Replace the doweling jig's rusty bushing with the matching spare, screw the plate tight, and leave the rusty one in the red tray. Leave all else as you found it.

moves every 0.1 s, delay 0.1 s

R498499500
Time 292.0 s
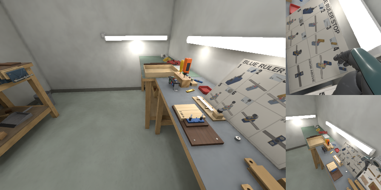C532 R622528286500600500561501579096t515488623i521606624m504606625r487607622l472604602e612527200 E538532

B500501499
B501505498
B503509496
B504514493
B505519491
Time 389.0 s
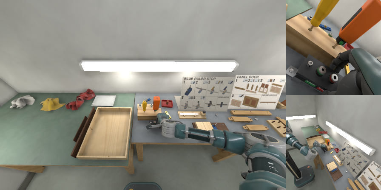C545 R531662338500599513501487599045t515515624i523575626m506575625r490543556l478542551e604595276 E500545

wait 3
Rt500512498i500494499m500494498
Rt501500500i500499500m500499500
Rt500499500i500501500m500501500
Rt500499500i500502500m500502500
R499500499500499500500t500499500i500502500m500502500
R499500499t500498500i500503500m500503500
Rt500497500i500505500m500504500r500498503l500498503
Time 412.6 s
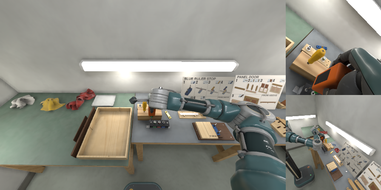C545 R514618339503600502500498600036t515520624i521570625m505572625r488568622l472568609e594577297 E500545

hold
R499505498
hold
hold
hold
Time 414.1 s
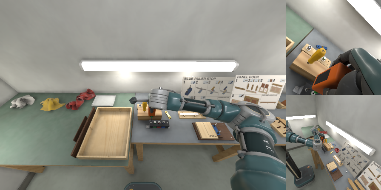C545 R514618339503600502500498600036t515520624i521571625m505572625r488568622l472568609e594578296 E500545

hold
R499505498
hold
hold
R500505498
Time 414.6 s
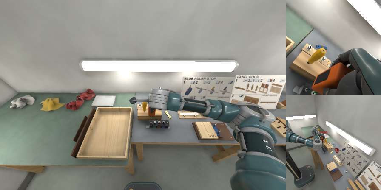C545 R514618339503600502500498600036t515520624i521571625m505572625r488568622l472568609e593578296 E500545

hold
hold
R499505498
hold
hold
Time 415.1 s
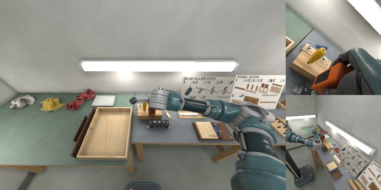C545 R514618339503600502500498600036t515520624i521571625m505572625r488568622l472568609e594578296 E500545

hold
R500505498
hold
hold
R499505498
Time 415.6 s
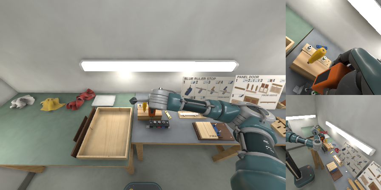C545 R514618339503600502500498600036t515520624i521571625m505572625r488568622l472568609e594578296 E500545

hold
hold
hold
R500505498
hold
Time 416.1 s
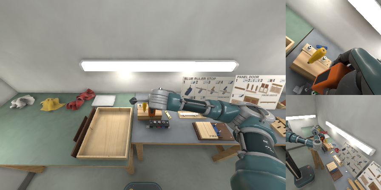C545 R514619339503600502500498600036t515520624i521571625m505572625r488568622l472568609e594578296 E500545

Rt504536488m499491498r501494498
R499505498
hold
hold
Rr501496499
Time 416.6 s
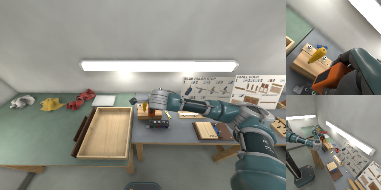C545 R514619339503600502500498600036t517520625i521571625m503571625r488568621l472568609e594578296 E500545

hold
hold
R500505498
hold
hold
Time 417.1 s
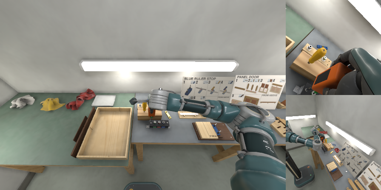C545 R514619339503600502499498600036t515520624i521571625m503572625r488569622l472568609e594578296 E500545

hold
Rm500488496r500493498
Rt514535488m500486496
Rt520535489
R502505498t524535489i498486496m498484496
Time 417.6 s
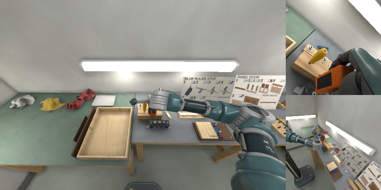C545 R514619338503600502497498600035t501522623i522568625m506575626r488570622l472568609e594578296 E500545

Rt525536488
hold
Rt527536487i498485495
hold
hold
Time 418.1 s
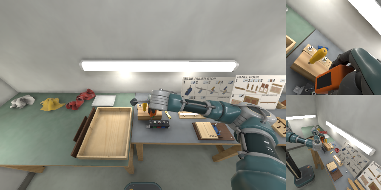C545 R514619339503600502497498600036t504521623i522568625m506575626r488569621l472568609e594578296 E500545

R499505498499497499500
R499505497499489499500
R501505497499484500500
R500505497499483500500
R500505497499483500500t519536487i498481495m499486496
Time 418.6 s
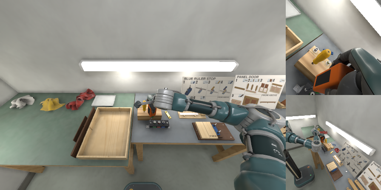C545 R514619338503600502477498597036t512521624i521571625m504574626r488567621l472568609e598577293 E500545

R500505497499483500500
R500505496500482500500
R501505496500482500500t511534487i499477493r500500501e511494489
R501505498499488500500t507532488
Rt503531489
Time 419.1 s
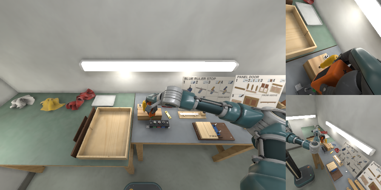C545 R514619338501600503445498584034t525524624i520574626m503572625r488562620l472568609e604574287 E500545

Rt500531489i500475493r500507502
hold
R500504498t498531489
R500498498
R500489498t497531489i500476493m501490497r500495499
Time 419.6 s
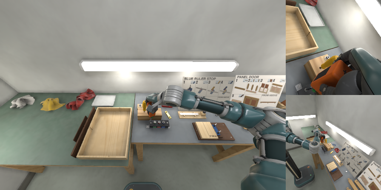C545 R514619338501600503444498583034t524523624i520574625m503571625r488567622l472568609e605573287 E500545

R501483500500502500500
R501480504500504500500
R503486510500509500500t496532489r500500499
R505490517500514500500
R508492521500517500500t494532489r501499499
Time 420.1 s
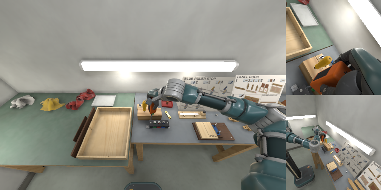C545 R516612341501600502453499588035t523523624i519573625m503571625r487566621l472568609e604571288 E500545

R509492523500517500500r501496499
R509493523500518500500
R508492523500518500500t496533489i501478494r500496499e491495510
R508492521500517500500e490495510
R508493520500517500500e491497509
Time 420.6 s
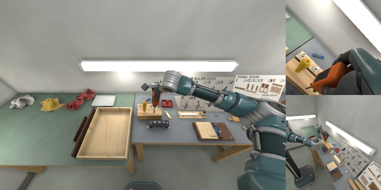C545 R521609354501600501484499599036t518521625i520572625m503572625r487567621l472568609e600570292 E500545

R507500517500514500500t497534488r501496499e491500508
R504506514500510499500
R502513508500505499500
R500518502
R499514498
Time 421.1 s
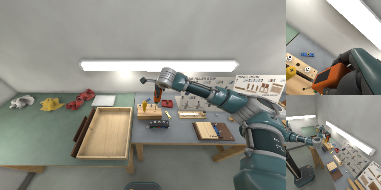C545 R524612361502600500503500600036t515521625i521571625m504572625r487568622l472568609e595570296 E500545

R499505498
hold
hold
R499502499501500500500
R498505499502501499500
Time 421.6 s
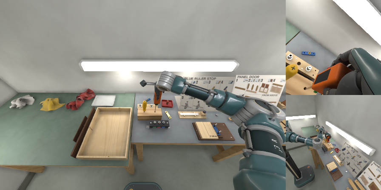C545 R524615361502600500503500600036t515521625i521571625m504572625r487568622l472568609e595572296 E500545

R498507499
R498506499
R499503499
hold
hold
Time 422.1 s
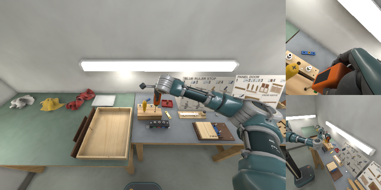C545 R524619362503600502503498600036t515521625i521571625m504572625r487568622l472568609e595574296 E500545

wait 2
R499507499
R499516499
R499524498
R499526499e500510497
R499525499e499508498
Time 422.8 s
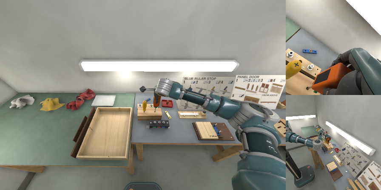C545 R524625361503600501503498600036t515521625i521571625m504572625r487568622l472568609e595577295 E500545

R499519498
R499510498
hold
hold
R499500499t500527492i499485496m501492497r501496499
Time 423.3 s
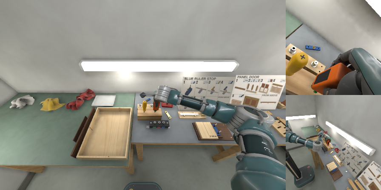C545 R524634361503600502503498600036t515521624i521571625m504572625r487568622l472568609e594580294 E500545

Rt500509498i500495499m500497499r500499500
Rt500499500i500501500m500501500r500501500l500501500
Rt500499500i500501500r500501500l500502500
Rt500499500i500502500m500502500r500502500l500503500
Rt500499500i500502500m500503500r500503500l500503500
Rt500494500i500506500m500505500r500507500l500507500
Ri500507500m500506500r500509500l501510500
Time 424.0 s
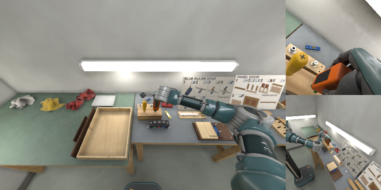C545 R524634362503600502504498600042t515517625i521574625m504575625r487571622l472571609e594580294 E500545

Rt500497500i500504500m500503500l500509500
Rl500505500
R499497499t500499500i500502500m500502500r500504500l500504500
R499490499
R499480499i500502500m500502500
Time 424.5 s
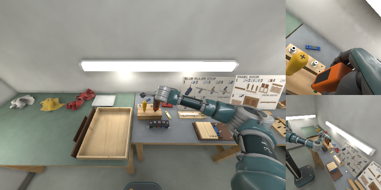C545 R524634361503600501503498600053t515513625i521580625m504580625r487580622l472583610e594580294 E500545

R499469498
R499462496t500498500i500502500m500502500r500502500l500502500
R498464486t500492500i500508500m500508500r500508500l501504500e507483499
R498472474500499500500t500487500i500513500m500513500r500513500l501508498
R497482462499499501500t500485500i500513500m500515500r500514499l500510496
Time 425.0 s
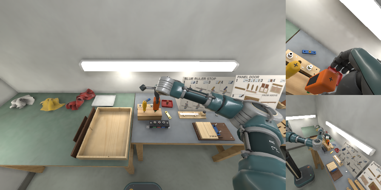C545 R524618359502600502503498600061t515509625i521585625m504585625r487585622l472587610e596574295 E500545

R497489455499499501500i500509500l500508497
R497492452499498501500l499509496
R497492451i500502500r500502500e511497489
R496493452499499500500e511496491
R496494455499499500500e508496493
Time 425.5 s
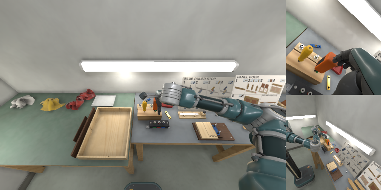C545 R523612336501600501501499600090t515494625i521599626m504600625r487599621l473597606e602572289 E500545

R497495464499499500500
R498496474l499502499
R498498486
hold
hold
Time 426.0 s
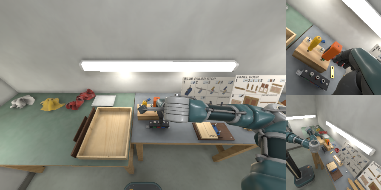C545 R523609320500600501500499600091t515494625i521600626m504600625r487600621l472597606e604571288 E500545

hold
hold
hold
hold
hold
